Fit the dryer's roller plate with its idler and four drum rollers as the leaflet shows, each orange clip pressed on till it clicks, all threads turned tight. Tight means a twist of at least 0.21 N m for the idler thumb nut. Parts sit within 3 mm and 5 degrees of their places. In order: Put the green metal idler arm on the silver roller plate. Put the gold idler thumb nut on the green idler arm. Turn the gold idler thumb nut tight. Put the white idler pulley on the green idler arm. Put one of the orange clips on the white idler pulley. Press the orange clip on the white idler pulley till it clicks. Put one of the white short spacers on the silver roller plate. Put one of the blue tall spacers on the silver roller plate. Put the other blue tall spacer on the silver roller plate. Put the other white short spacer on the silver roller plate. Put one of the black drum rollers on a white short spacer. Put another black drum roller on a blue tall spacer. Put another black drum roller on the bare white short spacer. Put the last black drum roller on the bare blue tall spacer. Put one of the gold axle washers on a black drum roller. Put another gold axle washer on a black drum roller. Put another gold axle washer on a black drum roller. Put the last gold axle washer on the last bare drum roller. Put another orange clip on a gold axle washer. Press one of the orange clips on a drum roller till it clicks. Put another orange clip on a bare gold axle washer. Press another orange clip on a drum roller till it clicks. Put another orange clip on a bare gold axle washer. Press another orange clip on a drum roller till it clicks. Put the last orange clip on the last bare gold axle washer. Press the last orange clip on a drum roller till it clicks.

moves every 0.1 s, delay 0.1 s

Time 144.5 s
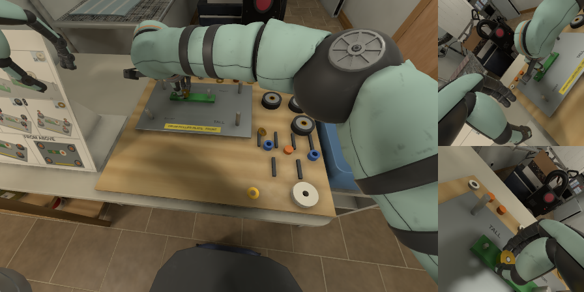C559 R471587348500600501515499599018t514524604i517554605m503555605e532531285 L435540306500600500470500405042t512488604i517434605m503433605e372519242 E507542

Rt500498500i501501500m500502500
Rt500498500i500501500m500502500
Rt499497500i500503500m500503500
Rt499496500i499505500m500504500
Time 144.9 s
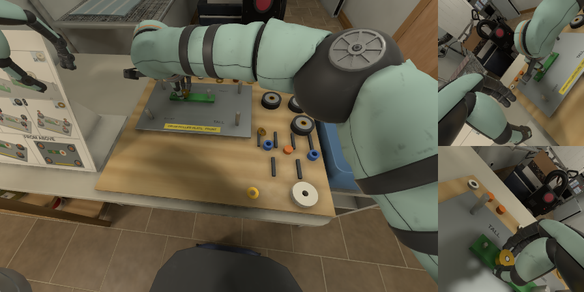C559 R471587348500600501515499599024t514521604i519557605m503558605e531531285 L435540306500600500470500405042t512488604i517434605m503433605e371519242 E507542

hold
Rt499498500
hold
R501498499500486500500
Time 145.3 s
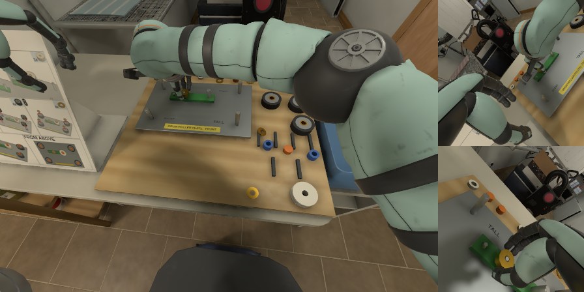C559 R471587348500600500515500599031t513518604i518561605m503561605e531531285 L435540306500600500470500405042t512488604i517434605m503433605e371519242 E507542

R502499499500465500500
R503499498499453500500
R503498498499448500500
R501498499500447501500
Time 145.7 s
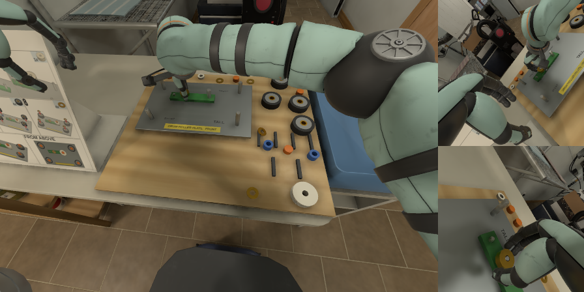C559 R471587348501600499462501592031t513517604i518562605m503562605e542534289 L435540306500600500470500405042t512488604i517434605m503433605e371519242 E507542

R501498500500448501500
R501498500500451501500
R501498499500456501500
R501499498500462501500
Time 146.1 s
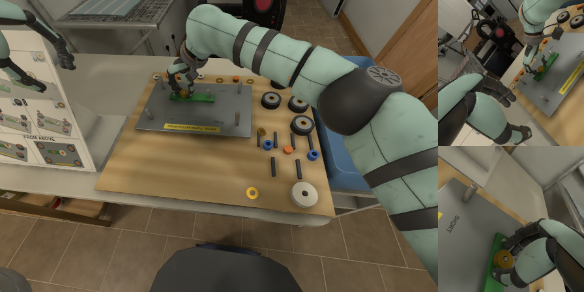C559 R471586348501600500408501540031t513517604i518562605m503562605e546545290 L435540306500600500470500405042t512488604i517434605m503433605e371519241 E507542

R501500497500478501500
R501500497501493500500
R502498498
hold
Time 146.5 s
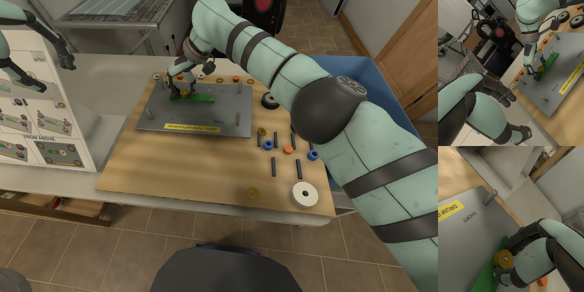C559 R471587348500600500401500513031t513517604i518562605m503562605e536547288 L435540306500600500470500405042t512488604i517434605m503433605e371519242 E507542

Rt500503500i500496500m500497500
R501498496t500505500i500495500m500495500
R501498496500505500500i500495500m500495500
R502497498500521500500t500499500i500495500m500495500
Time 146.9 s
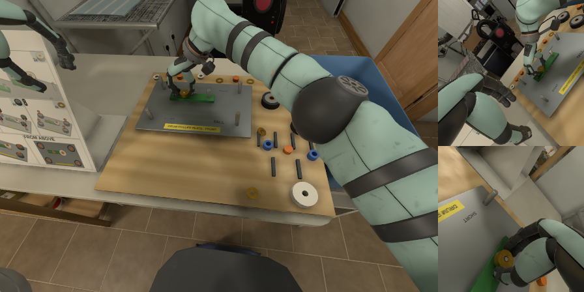C559 R471587348500600500401500514026t513519604i518558605m503558605e536547288 L435540306500600500470500405042t512488604i517434605m503433605e371519242 E507542

R502498498500537500500i500495500m500495500e534492507
R501498497500546501500i500499500m500495500
R501498498500550501500t501508499i499494499m500497499
R501499498500551501500t502519495i499488496m501494497
